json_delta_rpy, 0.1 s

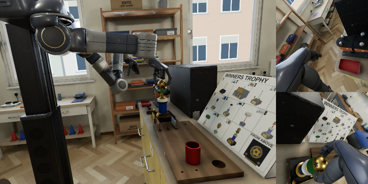R 504 76 225, -2 2 -100, 78 -62 -3, 54, tips 15 12 124, 24 81 125, 6 81 125, -10 42 62, -22 40 57. L 375 431 260, 0 -1 -100, -72 -69 1, 96, tips 15 12 123, 21 -106 124, 4 -106 125, -13 -107 122, -28 -104 102. Base. Camera 287 -770 361, 9 98 -20, 99 -11 -7

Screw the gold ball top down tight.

{"right": {"position": {"x": -0.5, "y": -0.3, "z": -0.3}, "rotation": {"roll": 0.6, "pitch": 1.5, "yaw": 11.8}}, "left": {"position": {"x": -0.1, "y": -0.6, "z": 0.2}}}
